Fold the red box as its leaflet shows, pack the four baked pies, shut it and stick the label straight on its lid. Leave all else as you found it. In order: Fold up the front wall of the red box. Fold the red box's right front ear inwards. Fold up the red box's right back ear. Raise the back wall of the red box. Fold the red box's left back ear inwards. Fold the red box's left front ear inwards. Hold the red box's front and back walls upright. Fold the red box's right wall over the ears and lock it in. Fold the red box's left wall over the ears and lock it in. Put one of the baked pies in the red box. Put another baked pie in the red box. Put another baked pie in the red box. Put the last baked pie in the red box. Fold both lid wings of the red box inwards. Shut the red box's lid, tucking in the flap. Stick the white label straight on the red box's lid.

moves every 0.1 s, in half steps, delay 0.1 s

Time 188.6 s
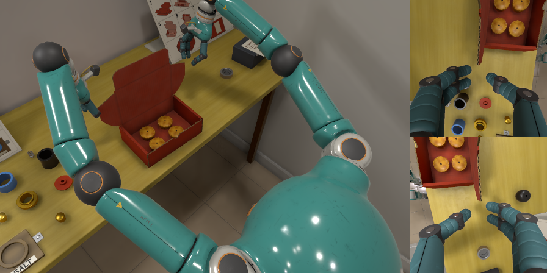C551 R498671470474596490434490575024t500479646i512520647m488520647e572645441 L431671406511596525573510432023t500521645i512481646m488480646e456646331

R477506481 L520508519
R491502495 L506504506
hold
L500500500
Rt500505500i500495500m500494500 Lt500496500i500504500m500504500
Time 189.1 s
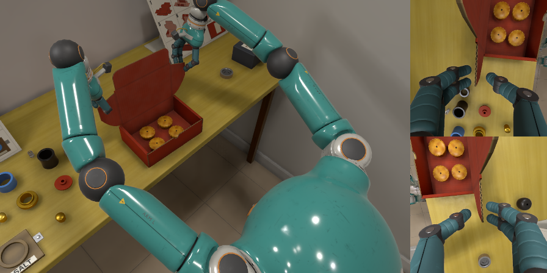C551 R492673465474596490435490575024t500479646i512520647m488520647e569646440 L436672410510596526573510432023t500521645i512481646m488480646e457647334

hold
Rt500505500i500495500m500494500 Lt500496500m500504500
Rt500505500i500495500m500494499 Lt500496500i500504500m500504500
Rt500505500i500495500m500494500 Lt500496500i500504500m500504500
Rt500505500i500495500m500494500 Lt500496500m500504500
